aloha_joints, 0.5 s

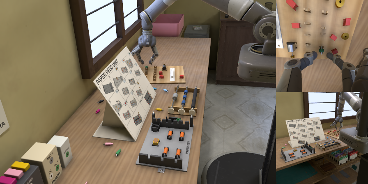R joints 8 59 -21 70 9 62 -70, 723 -226 68, 6 2 -100, 94 33 7, 29, tips 0 -27 176, 30 124 157, 0 25 178, -30 124 158. Torso joints 783. Base. Camera 146 1275 686, 35 -81 -46, -93 -37 -6
[0.141, 1.027, -0.361, 1.213, 0.151, 1.081, -1.219, 0.19, 0.000, -0.027, 0.176, 0.030, 0.124, 0.157, 0.000, 0.025, 0.178, -0.030, 0.124, 0.158, 0.783, 0.000, 0.000, 0.000]

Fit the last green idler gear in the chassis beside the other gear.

[0.141, 1.099, -0.356, 1.148, 0.115, 1.106, -1.236, 0.19, 0.000, -0.028, 0.177, 0.030, 0.124, 0.157, 0.000, 0.025, 0.178, -0.030, 0.124, 0.157, 0.783, 0.000, 0.000, 0.000]
